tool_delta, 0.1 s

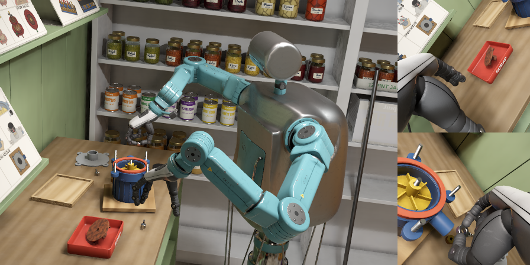R -151 731 1792, 0 100 0, -97 0 -23, 6, tips 18 32 106, 18 61 108, 6 45 64. L -44 668 1237, 0 100 0, 89 0 -45, 95, tips 15 9 124, 21 -98 126, 4 -103 126. Base. Camera 1760, 3 35 94, 100 -9 0

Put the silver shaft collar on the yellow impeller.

R547517477500500500496t500502499i501496498m500500500 L500500500500500500501t500500500i500496498m500500500 B500500500
